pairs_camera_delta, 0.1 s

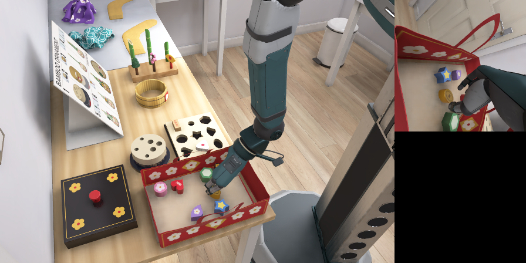R 51 152 870, -30 46 84, -67 53 -53, 21, tips 15 21 124, 15 73 125, 6 43 74. Base. Camera 780, 0 -70 -71

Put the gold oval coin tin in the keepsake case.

position x=+0 y=+13 z=+13 rotation rx=-0.5 ry=+0.4 rz=+0.3 grip=-1 thumb thumb_x=+0 thumb_y=+1 thumb_z=-1 index index_x=+0 index_y=+0 index_z=+0 middle middle_x=+1 middle_y=+0 middle_z=+0 | base forward=+0 left=+0 turn_left=+0.0
